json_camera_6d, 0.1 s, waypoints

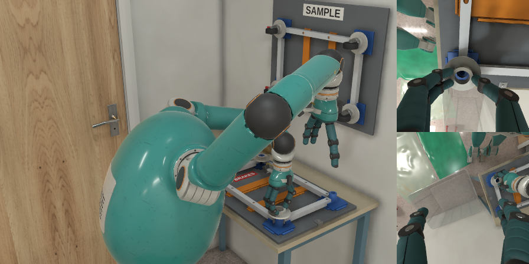R 327 47 1187, 3 93 38, -20 -36 91, 126, tips 0 -75 146, 12 74 147, -12 74 147. L 273 252 1494, 2 93 37, 84 -22 49, 32, tips 0 24 145, 12 -25 146, -12 -24 146. Base. Camera 1691, -3 -93 -38
{"right": {"position": [0.327, 0.047, 1.187], "rotation": [-0.978, 0.105, -0.179, -0.205, -0.364, 0.909], "gripper": 0.126, "thumb": [0.000, -0.075, 0.146], "index": [0.012, 0.074, 0.147], "middle": [-0.012, 0.074, 0.147]}, "left": {"position": [0.273, 0.252, 1.494], "rotation": [-0.538, -0.300, 0.787, 0.842, -0.217, 0.493], "gripper": 0.032, "thumb": [0.000, 0.024, 0.145], "index": [0.012, -0.025, 0.146], "middle": [-0.012, -0.024, 0.146]}, "base": [0.000, 0.000, 0.000]}

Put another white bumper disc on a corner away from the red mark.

{"right": {"position": [0.327, 0.047, 1.187], "rotation": [-0.978, 0.103, -0.179, -0.204, -0.363, 0.909], "gripper": 0.126, "thumb": [0.000, -0.075, 0.146], "index": [0.012, 0.074, 0.147], "middle": [-0.012, 0.074, 0.147]}, "left": {"position": [0.274, 0.258, 1.496], "rotation": [-0.536, -0.312, 0.784, 0.844, -0.216, 0.491], "gripper": 0.018, "thumb": [0.000, 0.006, 0.138], "index": [0.012, -0.009, 0.141], "middle": [-0.012, -0.009, 0.142]}, "base": [0.000, 0.000, 0.000]}
